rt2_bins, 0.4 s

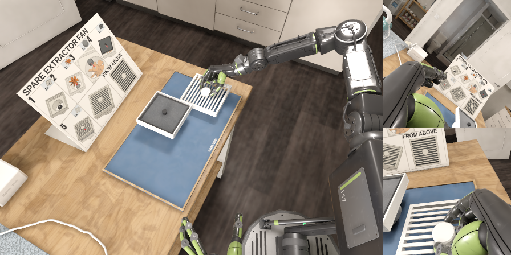R 498 -473 65, 42 56 -72, 79 -62 -1, 19, tips 15 24 124, 15 73 126, 7 44 69, -10 40 61, -21 40 55. L 449 85 299, 23 -97 -12, -97 -22 -6, 96, tips 15 12 123, 21 -106 124, 4 -106 125, -13 -107 122, -28 -104 102. Camera 474 245 926, 6 -53 -85, -99 -11 0

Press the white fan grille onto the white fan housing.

0 136 130 183 128 128 128 245 128 133 127 128 124 127 128 128 124 128 129 126 127 129 126 127 128 128 128 128 128 0 128 128 128 128 128 128 128 128 128 128 128 128 128 128 128
